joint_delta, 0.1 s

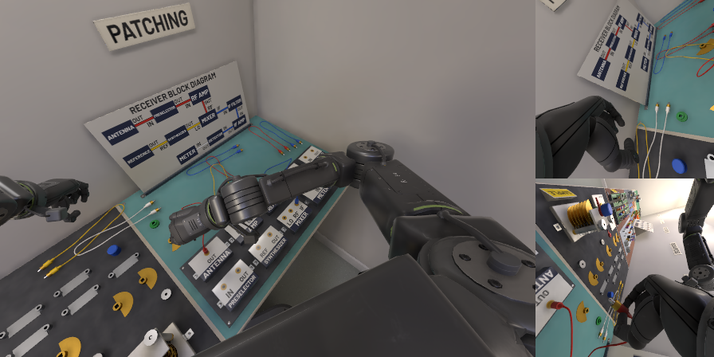R joints 64 32 -83 133 39 -52 -11, 371 75 1025, 56 23 -80, -27 96 9, 1, tips 14 28 90, 16 46 91, 5 38 52, -9 36 47, -18 35 43. L joints 101 73 -106 122 59 -59 40, 499 292 1054, 5 17 -98, -97 26 0, 12, tips 14 -22 90, 14 -57 91, 5 -37 63, -8 -33 56, -18 -32 50. Torso joints 788. Base. Head -22 51. Camera 124 -26 1452, 58 -23 -78, -37 -93 0

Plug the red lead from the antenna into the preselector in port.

R477561387537463663299499t503512494i503487491r499499500l501499501 L500500500500500500500501t500501500i500500500m500500501r500500499l500500500 B500500500
